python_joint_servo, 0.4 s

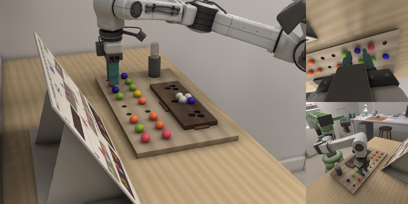R joints 31 101 -80 75 98 -103 37, 956 1 65, -1 0 -100, 14 -99 0, 35. Torso joints 196. Camera 954 1120 532, -10 -89 -44, -99 10 1
arm.servo_j([0.543, 1.756, -1.388, 1.303, 1.712, -1.794, 0.653])
arm.gripper.move(0.035)
torso.move(0.196)

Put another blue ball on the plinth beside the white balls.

arm.servo_j([0.541, 1.751, -1.393, 1.302, 1.702, -1.787, 0.653])
